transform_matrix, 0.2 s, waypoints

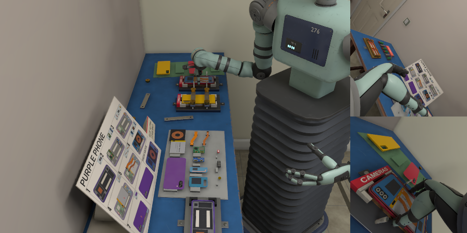R 107 -553 855, -3 0 -100, -61 -79 2, 47, tips 13 -1 105, 13 80 106, 6 38 53. L 418 292 1108, 17 -98 6, -94 -15 29, 81, tips 13 10 103, 18 -89 104, 3 -89 105. Base. Camera 984 622 1688, -42 -69 -59, -83 55 -5
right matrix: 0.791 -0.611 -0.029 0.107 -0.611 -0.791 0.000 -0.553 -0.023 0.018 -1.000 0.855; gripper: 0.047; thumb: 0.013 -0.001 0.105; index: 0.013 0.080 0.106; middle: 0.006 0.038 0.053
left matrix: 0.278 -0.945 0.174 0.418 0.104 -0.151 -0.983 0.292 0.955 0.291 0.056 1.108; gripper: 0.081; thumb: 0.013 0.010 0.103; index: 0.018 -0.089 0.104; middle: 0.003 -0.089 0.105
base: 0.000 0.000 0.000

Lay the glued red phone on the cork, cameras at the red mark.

right matrix: 0.791 -0.611 -0.028 0.106 -0.611 -0.792 0.002 -0.553 -0.023 0.015 -1.000 0.848; gripper: 0.032; thumb: 0.014 0.022 0.105; index: 0.014 0.058 0.108
left matrix: 0.277 -0.945 0.174 0.418 0.103 -0.151 -0.983 0.292 0.955 0.291 0.056 1.108
